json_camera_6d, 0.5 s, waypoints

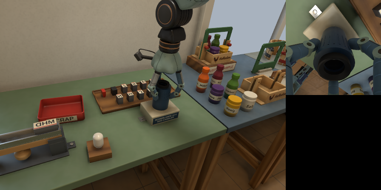R 65 -7 671, -7 83 55, 70 -35 62, 48, tips 0 -32 146, 29 18 146, -26 15 146. Base. Camera 453, 6 -83 -55
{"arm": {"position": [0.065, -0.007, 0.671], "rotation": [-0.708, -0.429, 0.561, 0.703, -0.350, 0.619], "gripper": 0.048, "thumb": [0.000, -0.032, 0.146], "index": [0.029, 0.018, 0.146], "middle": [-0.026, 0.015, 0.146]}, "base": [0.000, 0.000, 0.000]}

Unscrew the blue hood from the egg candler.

{"arm": {"position": [0.064, -0.010, 0.671], "rotation": [-0.966, 0.088, -0.244, -0.252, -0.547, 0.798], "gripper": 0.033, "thumb": [0.000, 0.000, 0.130], "index": [-0.009, -0.008, 0.121], "middle": [0.012, -0.006, 0.121]}, "base": [0.000, 0.000, 0.000]}
